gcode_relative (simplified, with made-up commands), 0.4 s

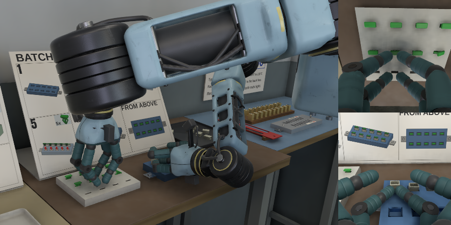R 420 4 47, 93 -28 -23, -29 -96 0, 37, tips 19 -26 111, 19 27 111, -19 8 128, -19 -8 128. L 471 169 38, 0 0 -100, -28 -96 0, 5, tips 19 11 131, 19 -10 131, -19 -10 131, -19 10 131. Base. Camera 2 727 394, 46 -84 -27, -86 -50 8

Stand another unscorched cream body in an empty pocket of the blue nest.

T1 G91 G1 X0.5 Y-0.1 Z-0.2 A-0.2 B-0.3 C0.0 S36.5
T2 G91 G1 X0.1 Y-0.4 Z0.0 A0.0 B0.0 C0.0 S5.0
